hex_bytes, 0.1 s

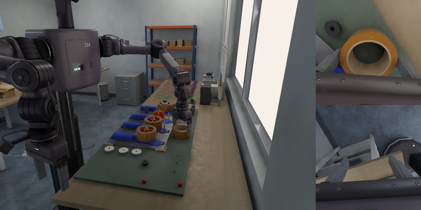R -288 372 471, 0 100 0, -88 0 48, 84. L 124 505 1046, 1 100 0, 55 0 -83, 110. Base. Camera 551, 0 32 95, 100 1 0

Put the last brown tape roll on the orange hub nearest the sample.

8008008008008008003B98037FC7FD80A7FA80829E800800800
